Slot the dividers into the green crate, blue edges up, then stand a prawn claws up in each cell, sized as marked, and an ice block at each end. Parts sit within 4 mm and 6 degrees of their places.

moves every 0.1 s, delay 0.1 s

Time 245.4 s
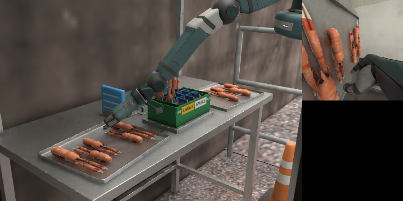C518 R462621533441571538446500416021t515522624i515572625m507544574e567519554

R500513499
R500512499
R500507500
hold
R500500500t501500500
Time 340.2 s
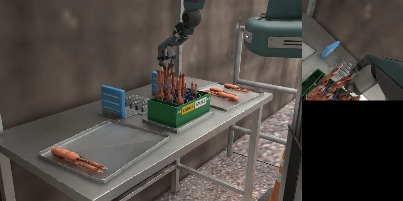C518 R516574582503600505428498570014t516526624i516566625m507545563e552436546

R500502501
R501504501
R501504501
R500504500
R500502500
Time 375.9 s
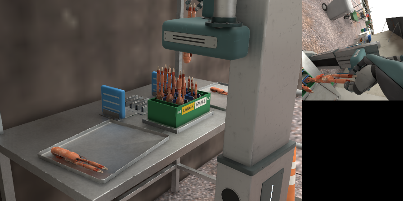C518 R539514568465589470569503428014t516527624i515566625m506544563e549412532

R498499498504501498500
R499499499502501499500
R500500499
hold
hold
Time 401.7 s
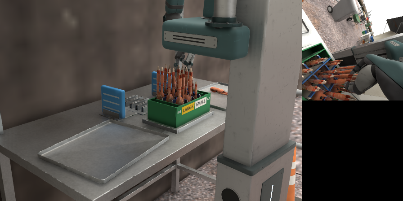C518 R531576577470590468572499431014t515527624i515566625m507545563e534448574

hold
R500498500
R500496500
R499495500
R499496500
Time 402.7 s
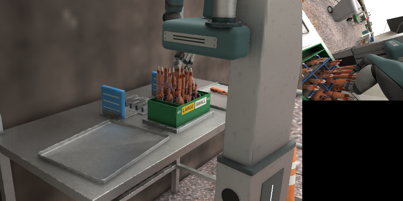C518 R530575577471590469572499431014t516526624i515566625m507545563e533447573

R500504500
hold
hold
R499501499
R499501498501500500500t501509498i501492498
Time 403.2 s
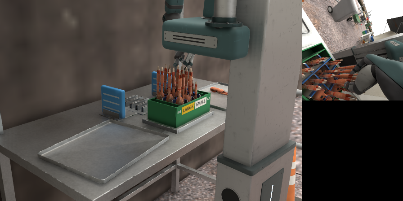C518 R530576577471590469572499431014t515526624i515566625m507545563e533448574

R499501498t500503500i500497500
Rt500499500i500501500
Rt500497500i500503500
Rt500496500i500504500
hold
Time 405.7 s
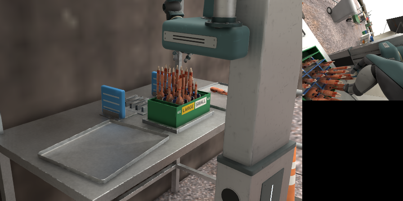C518 R531564577470591470571500430022t515521624i515573625m507544574e536438568

B505500458
B506500446
R501500500 B507500437
R501500500 B508499430
B509499427
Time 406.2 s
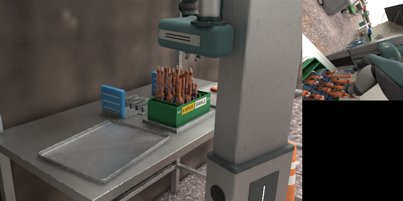C518 R547564585465591477555500417022t515521624i515573625m507544574e550438575

B509499427
B509499429
B508499434
B507500443
B505500454
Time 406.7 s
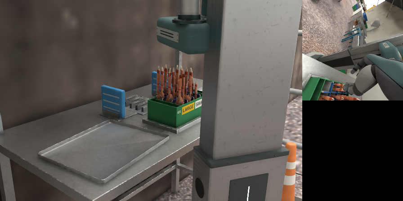C518 R568564590460591486533500405022t515521624i515573625m507544574e568438580

B504500466
B503500480
R499500500 B499500494
R498500500 B489500500
B475500501
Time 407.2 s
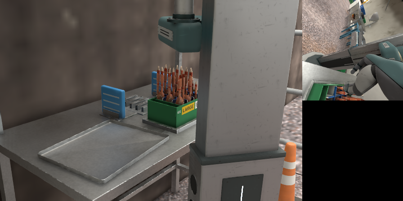C518 R574565590459591489526500403022t515521624i515573625m507544574e573438579

R500499497500500500500 B461500500
B450500500
B443500500
B440500500
B441500500
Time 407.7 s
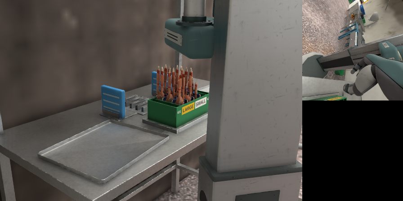C518 R579564563459591488526500404022t515521624i515573625m507544574e579439553

B446500500
B455500500
B466500500
B480500500
hold
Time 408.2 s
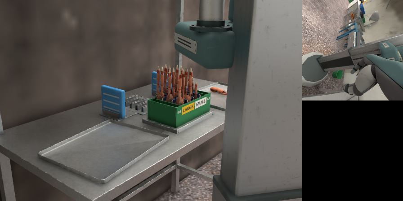C518 R583564541459591489526500404022t515521624i515573625m507544574e583439531

hold
hold
hold
hold
hold
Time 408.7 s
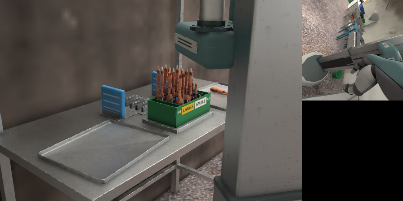C518 R583564542459591489526500404022t515521624i515573625m507544574e583439531

hold
R502505512505496503500
R505510523512492505500
R508515535517488507500
R510518544521484508500
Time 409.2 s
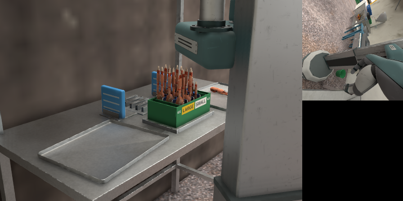C518 R585568551454589497536516408022t515521624i515573625m507544574e584440532

R511520548523481507500
R511521549523479505500
R511521549523478504500
R511521550523477502500
R511521551523477500500
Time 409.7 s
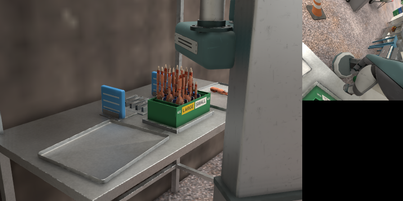C518 R590579578443582511563552443022t515521624i515573625m507544574e586447537

R511521551522477498500
R510520550522478496500
R510520550522478494500
R510520551522478492500
R510521551522479491500
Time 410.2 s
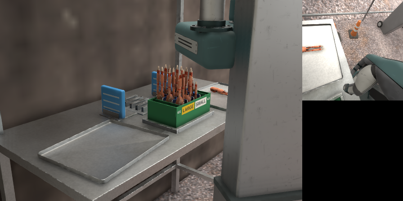C518 R596590606443580518581558497022t515521624i515573625m507544574e588460543

R510521550522480489500
R510520550522481488500
R509520550521481486500
R509520549521482485500
R510520548520484484500
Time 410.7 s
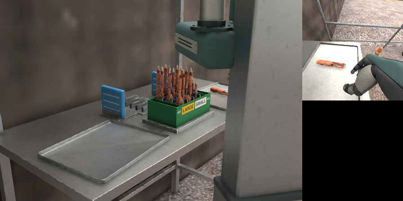C518 R601601633454583530584530545022t515521624i515573625m507544574e588481549

R509519544518485484500
R507515535515489486500
R505511525511493490500
R503505513506496495500
R501502504503499498500
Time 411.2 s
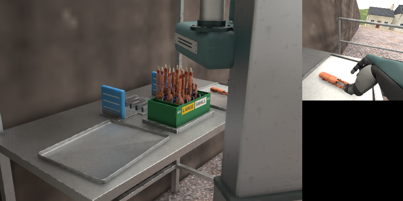C518 R604608650465584541577501564022t515521624i515573625m507544574e588501550

hold
hold
R502510499
R503520498
R503526498499500500500
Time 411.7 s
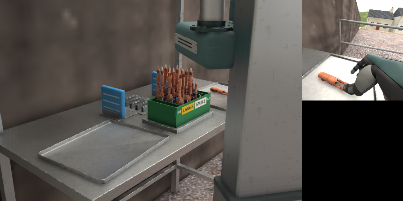C518 R605613650465584542577500564022t515521624i515573625m507544574e588506549

R503527498
R502523498
R501517499
R501514500
R501512500
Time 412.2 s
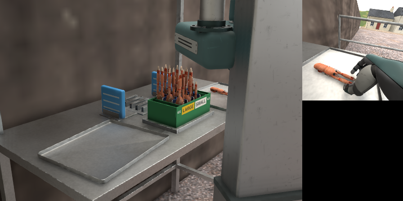C518 R606624649465584541577500564022t515521624i515573625m507544574e588520546

R501507500
hold
R500501499
Rt500504500i500495500
hold
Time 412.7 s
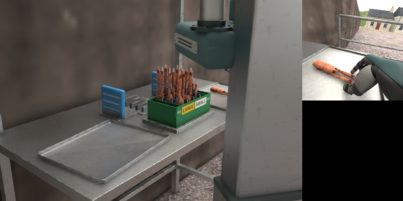C518 R606625649466584541577500564022t515521624i515572625m507544574e587522545

R500501499500500500500t500504500i500494500
Rt500504500i500494500
R500501500i500494500
Rt499504500i500494500
Rt500502500i501496499
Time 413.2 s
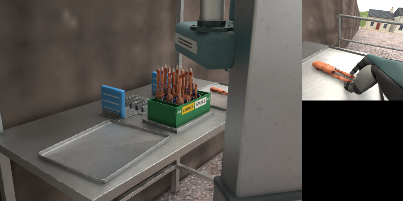C518 R606625649466584542577500564014t515526624i515566626m507544574e587522545

Rt500506499i501493498m500500497
Ri501494498
Rt500508498i501492498m500500497
Rm500500497
Rm500500497
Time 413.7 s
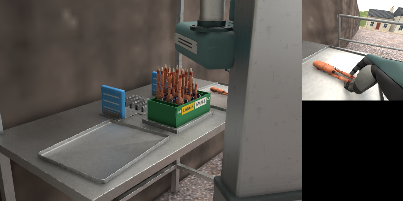C518 R606625649466584541577500564013t516527624i516564625m507544570e587522545

hold
Rm500500497
R500498500
R499493501m500500497
R499483503t500506499i501494499
R498474505500499500500t500504499i500495499
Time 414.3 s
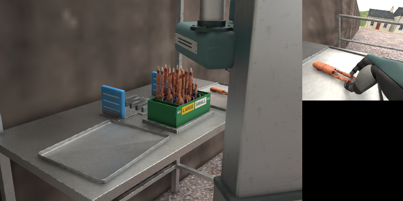C518 R606622650465584541577500564013t516527624i516564626m507544565e588518547

R496466508500498499500t500505499m500500501
R493461512499497499500m500500502
R488459518498496499500
R484459524498495499500
R480460528498495499500
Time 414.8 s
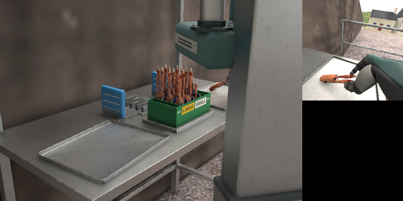C518 R601602657465586538573500568013t515526624i515564626m507544567e586502550

R477461530498494499500
R476460529499494499500
R478457526500495499500
R482453520500496499500
R486450514500497499500
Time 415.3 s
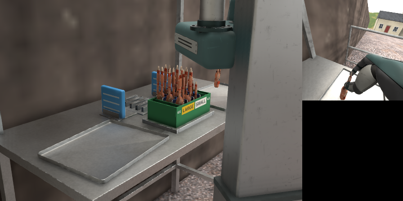C518 R590580671464587533566500575013t515527624i515564626m507544567e580497552

R487448507500496498500
R486448501500494497500m499500501
R481453492500491493500t501506499i501494498
R475460484499487490500i501494499m499500500
R469470475499483487500t501505499i501495499
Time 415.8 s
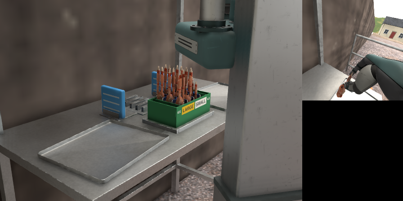C518 R581554670469591528555494583012t515527624i515564626m506544567e576472550

R464480468499479484500
R462490462500477482500m500500501
R462497458500476481500t500506499i500494498m501500500
R464501455500476481500i500493498
R467502452501477481500t501507498i501493498m500500499
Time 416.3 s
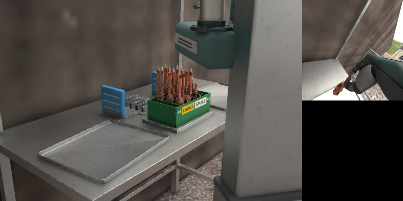C518 R563549649491598520512481598012t515527624i515564625m507544567e567449540

R470502450501477481500m500501498
R472501448501477482500
R475501447501478482500t500507499
R479500446502479483500m500500499
R482499445502479483500
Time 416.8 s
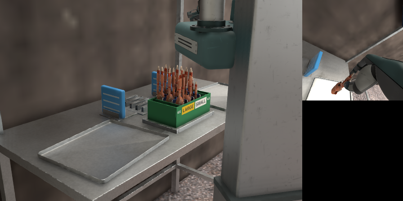C518 R551549621516595525466481592013t516527624i515564625m507545565e561433528

R485499444502480483500
R488499444503480483500
R490498445503481484500
R492497448503483485500
R495497453503484487500
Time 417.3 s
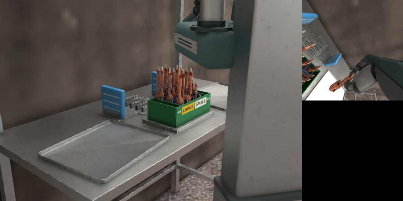C518 R545547592533586540432492573012t516527624i515564625m507545565e558423515

R497498462502487489500
R499498472502491492500
R500499482501494495500t500506499
R500500490t500505499i500496499m500500501
R500500497500499499500m500499502
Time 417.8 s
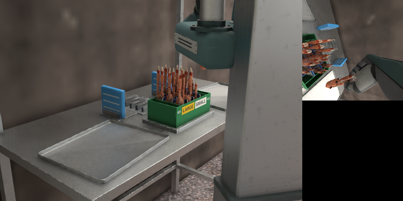C518 R545546578537579548421500561013t516527625i515564625m507545565e557419509

hold
R500500500t500505499m500500502
hold
hold
R500499501499501501500
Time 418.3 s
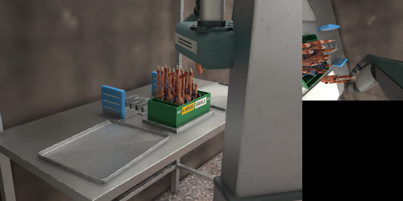C518 R545546578537579548421500561013t516527625i515564625m507544567e557419508

R501499501499502502500
R502499502498504503500
R503500502497506505500
R503499504496508506500
R504499504495509507500
